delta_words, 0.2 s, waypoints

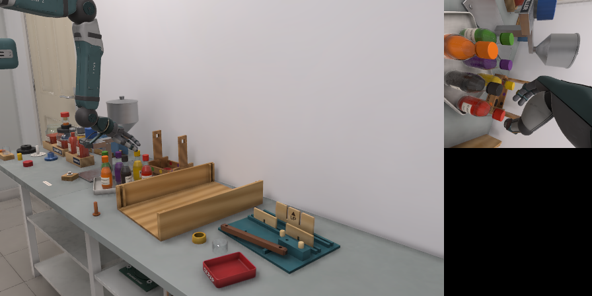R -343 383 1429, 76 65 10, -13 0 99, 40, tips 15 19 124, 24 75 125, 6 75 125. Base. Camera 555, 0 26 97, 100 0 0

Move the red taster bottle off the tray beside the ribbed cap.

R right 22 down 28 away 1 tipaway 0 close 1t500501500i500499500m500499500
